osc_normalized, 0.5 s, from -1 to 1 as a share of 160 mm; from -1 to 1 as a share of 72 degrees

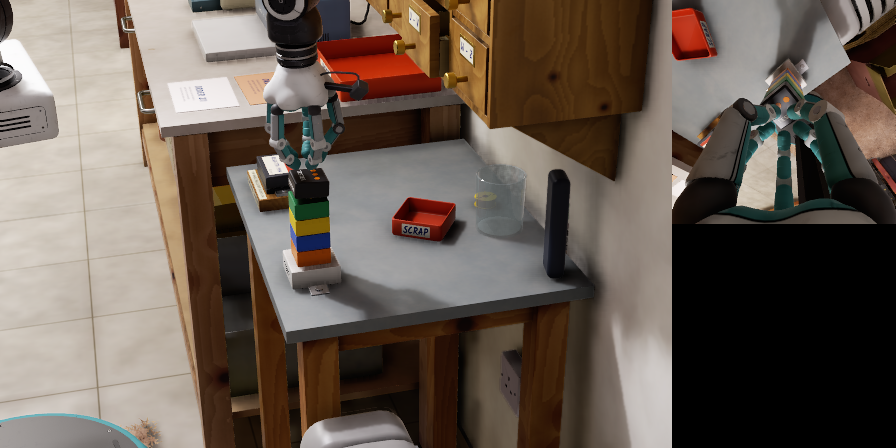R 480 -367 207, 4 2 -100, -97 25 -3, 24, tips 0 -20 147, 19 -6 147, 12 16 147, -12 17 146, -19 -6 147. Base. Camera -78 -1810 872, 35 82 -45, 92 -40 -3

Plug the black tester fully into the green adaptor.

[0.016, 0.001, -0.147, -0.017, 0.023, 0.043, 0.69, 0.000, 0.000, 0.000, 0.000, 0.000, 0.000, 0.000, 0.000, 0.000, 0.000, 0.000, 0.000, 0.000, 0.000, 0.000, 0.000, 0.000, 0.000]
